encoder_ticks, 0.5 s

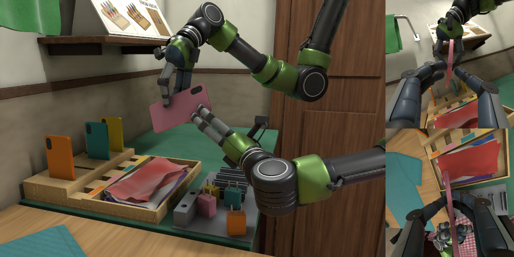R joints -17 12 113 35 -76 141, 563 17 237, 22 24 -94, -44 -84 -32, 2, tips 0 -10 145, 12 9 146, -12 9 147. L joints 5 -13 90 100 -81 -52, 483 65 216, 68 -54 49, -40 -84 -37, 18, tips 0 18 145, 12 -17 146, -12 -17 146. Torso joints 678. Base. Camera 467 710 350, 6 -97 -25, -100 -6 -1
1851,2187,3330,2447,1179,3652,2,0,-10,145,12,9,146,-12,9,147,2103,1900,3073,3189,1123,1458,18,0,18,145,12,-17,146,-12,-17,146,678,0,0,2048

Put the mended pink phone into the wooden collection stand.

1852,2187,3331,2448,1178,3653,0,0,10,135,12,-9,137,-12,-10,137,2079,1914,3079,3190,1151,1472,19,0,19,145,12,-17,147,-12,-17,147,678,0,0,2048
